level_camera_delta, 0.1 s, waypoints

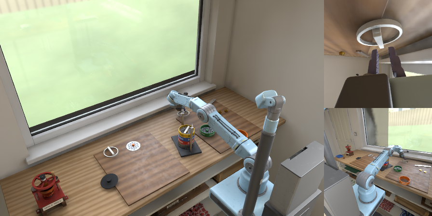R 151 1187 1730, 40 82 42, -86 16 49, 22. Base. Camera 1241, 0 56 83, 100 1 0

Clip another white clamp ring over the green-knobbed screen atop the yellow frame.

R502510498499501500500 B500500500
